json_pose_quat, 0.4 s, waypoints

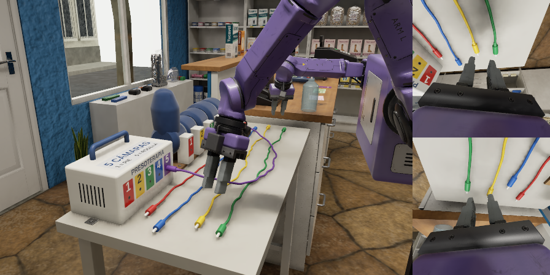R 394 -504 95, 11 -32 -94, 95 31 1, 28. L 457 245 96, 16 30 -94, -89 45 0, 28. Base. Camera 276 877 428, 29 -90 -32, -95 -30 0
{"right": {"position": [0.394, -0.504, 0.095], "rotation": [0.142, 0.580, 0.796, -0.099], "gripper": 0.028}, "left": {"position": [0.457, 0.245, 0.096], "rotation": [0.149, -0.517, 0.838, 0.090], "gripper": 0.028}, "base": [0.000, 0.000, 0.000]}

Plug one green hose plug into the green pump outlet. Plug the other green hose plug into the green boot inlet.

{"right": {"position": [0.365, -0.521, 0.048], "rotation": [0.120, 0.719, 0.673, -0.125]}, "left": {"position": [0.431, 0.270, 0.048], "rotation": [0.126, -0.667, 0.725, 0.117]}}
